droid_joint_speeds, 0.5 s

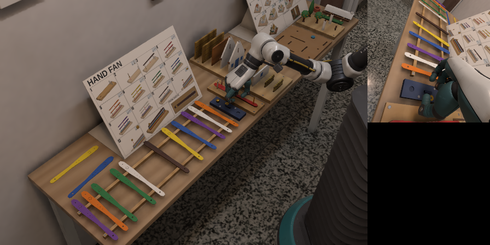R joints 15 20 111 36 -86 -18, 493 -264 845, 1 1 -100, 87 48 1, 16, tips 17 24 107, 17 68 108, 6 43 74, -10 41 66, -22 39 60. Torso joints 324. Base. Camera 757 834 1866, -4 -70 -72, -100 6 0

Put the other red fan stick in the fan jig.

[0.21, 0.07, -0.47, 0.17, 0.16, -0.30, 0.87, -0.001, 0.002, -0.002, 0.000, -0.007, 0.000, 0.000, 0.002, -0.001, -0.002, -0.001, 0.002, 0.002, 0.000, 0.000, 0.000, 0.000, 0.000, 0.000]
